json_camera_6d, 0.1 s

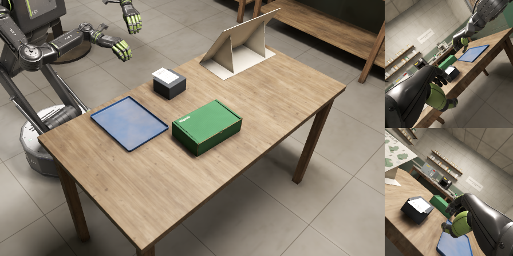R -308 -328 1712, 54 78 33, 72 -21 -66, 27, tips 15 26 124, 21 68 125, 4 68 125, -13 69 122, -27 71 109. L -318 -503 1917, 14 94 30, -37 -23 90, 44, tips 15 -17 125, 21 -76 125, 4 -77 125, -13 -78 121, -28 -79 109. Base. Camera 1921, 5 -72 -69
{"right": {"position": [-0.308, -0.328, 1.712], "rotation": [0.445, -0.591, 0.672, 0.718, -0.213, -0.663], "gripper": 0.027, "thumb": [0.015, 0.026, 0.124], "index": [0.021, 0.068, 0.125], "middle": [0.004, 0.068, 0.125], "ring": [-0.013, 0.069, 0.122], "little": [-0.027, 0.071, 0.109]}, "left": {"position": [-0.318, -0.503, 1.917], "rotation": [-0.919, 0.238, -0.315, -0.368, -0.229, 0.901], "gripper": 0.044, "thumb": [0.015, -0.017, 0.125], "index": [0.021, -0.076, 0.125], "middle": [0.004, -0.077, 0.125], "ring": [-0.013, -0.078, 0.121], "little": [-0.028, -0.079, 0.109]}, "base": [0.000, 0.000, 0.000]}

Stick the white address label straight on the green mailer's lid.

{"right": {"position": [-0.308, -0.328, 1.712], "rotation": [0.445, -0.591, 0.672, 0.717, -0.214, -0.663], "gripper": 0.028, "thumb": [0.015, 0.026, 0.124], "index": [0.021, 0.068, 0.126], "middle": [0.004, 0.068, 0.125], "ring": [-0.013, 0.068, 0.122], "little": [-0.028, 0.070, 0.109]}, "left": {"position": [-0.318, -0.503, 1.917], "rotation": [-0.919, 0.238, -0.315, -0.368, -0.229, 0.901], "gripper": 0.044, "thumb": [0.015, -0.017, 0.125], "index": [0.021, -0.076, 0.125], "middle": [0.004, -0.077, 0.125], "ring": [-0.012, -0.078, 0.122], "little": [-0.027, -0.080, 0.109]}, "base": [0.004, 0.047, -0.044]}
